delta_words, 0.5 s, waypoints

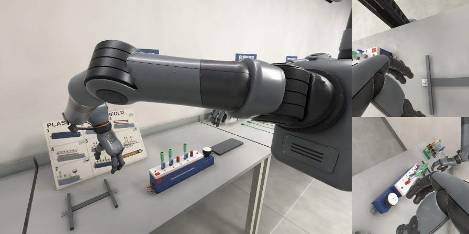R 222 275 773, -17 98 14, -70 -2 -71, 53, tips 17 12 124, 27 82 125, 6 82 125, -13 40 66. L -284 358 544, -38 90 22, -85 -44 31, 72, tips 17 -2 124, 28 -91 125, 6 -91 125, -13 -41 67. Base. Camera 491, -1 30 95, 100 2 0

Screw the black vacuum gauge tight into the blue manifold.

R right 8 down 13 away 6 tipaway 0 close 1t499500500i500501500m500500500r500500500 L right 1 tipaway 0 open 1t500500500i500500500m500500500r500500500 B500500500
